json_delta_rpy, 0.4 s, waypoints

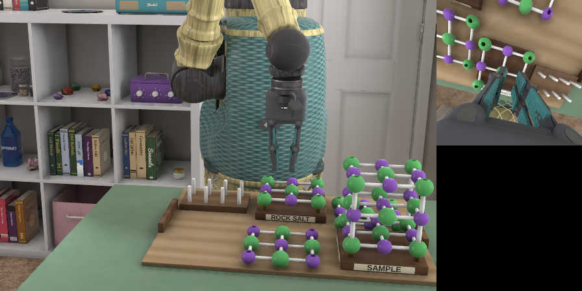R 649 1 121, 0 0 -100, -13 -99 0, 22. Camera 1872 -120 490, -96 -1 -27, -2 100 1

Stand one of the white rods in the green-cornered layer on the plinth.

{"arm": {"position": {"x": 10.4, "y": -76.6, "z": -6.7}, "rotation": {"roll": 0.0, "pitch": 0.3, "yaw": -0.6}}}
